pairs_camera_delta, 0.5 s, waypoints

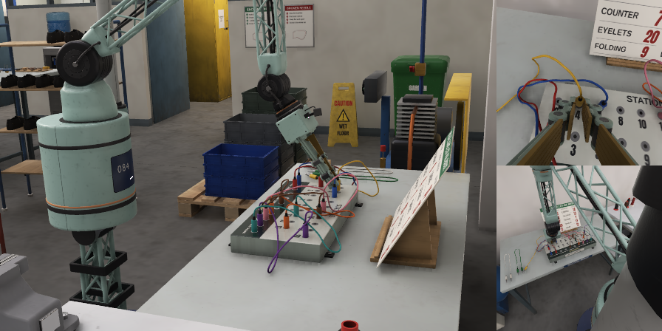R 258 44 1867, 53 85 4, -34 26 -90, 13. Base. Camera 633, -4 -96 -26

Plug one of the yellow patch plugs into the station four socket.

position x=+0 y=+7 z=+3 rotation rx=+0.2 ry=-0.2 rz=+0.9 grip=-13 | base forward=+0 left=+0 turn_left=+0.0
